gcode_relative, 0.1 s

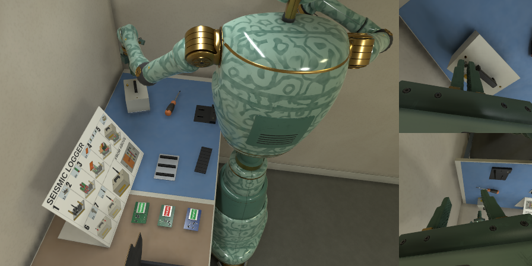R 396 -125 392, 24 47 -85, -97 1 -26, 58. L 433 545 144, 1 1 -100, -75 -66 -1, 7. Base. Camera -752 301 1040, 66 -6 -75, -4 -100 5

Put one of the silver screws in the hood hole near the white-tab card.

T2 G91 G1 X0.1 Y0.0 Z-5.5 A0.0 B0.0 C0.0 S0.0
